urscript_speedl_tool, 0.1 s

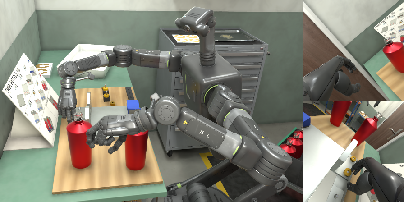R -315 709 1149, 0 100 0, 15 0 -99, 32, tips 15 24 125, 24 73 126, 7 70 125, -10 40 66, -21 40 59. L -117 524 714, -42 91 -1, 91 42 3, 40, tips 15 -19 124, 24 -75 126, 7 -74 125, -10 -40 66, -21 -39 59. Base. Camera 762, 2 46 89, 100 -5 0

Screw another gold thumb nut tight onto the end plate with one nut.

speedl(in_tool([0.069, 0.066, 0.003, 0.00, 0.00, 0.00]), a=5) # right
rq_move(175) # right
set_thumb([0.000, 0.000, 0.000]) # right
set_index([0.000, 0.000, 0.000]) # right
set_middle([0.000, 0.000, 0.000]) # right
set_ring([0.000, 0.000, 0.000]) # right
set_little([0.000, 0.000, 0.000]) # right
speedl(in_tool([0.000, 0.000, 0.000, 0.00, 0.00, 0.00]), a=5) # left
rq_move(148) # left
set_thumb([0.000, 0.000, 0.000]) # left
set_index([0.000, 0.000, 0.000]) # left
set_middle([0.000, 0.000, 0.000]) # left
set_ring([0.000, 0.000, 0.000]) # left
set_little([0.000, 0.000, 0.000]) # left
set_base([0.000, 0.000, 0.00])
